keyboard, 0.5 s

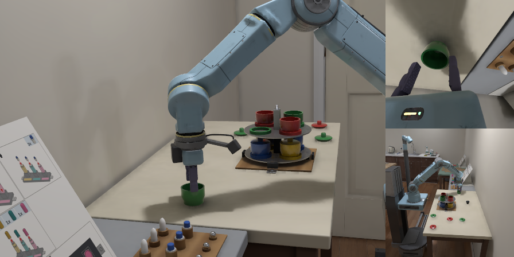R -20 375 1005, 0 100 1, 13 1 -99, 62. Base. Camera 1287, -1 24 97, 100 6 0

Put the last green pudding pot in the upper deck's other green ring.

> f15
